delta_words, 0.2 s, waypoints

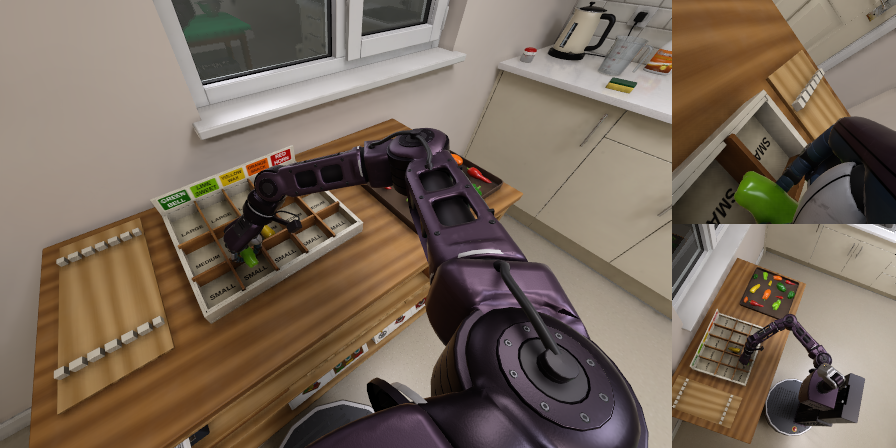R -204 497 338, -11 99 13, -79 0 -61, 14, tips 12 20 104, 13 57 105, 5 38 52, -9 36 47, -18 35 43. Base. Head -34 49. Camera 583, 0 75 66, 100 0 0

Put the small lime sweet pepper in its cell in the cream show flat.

R down 14 cw 1 close 14t501511498i502489497m500500500r500500500l500500500 B500500500
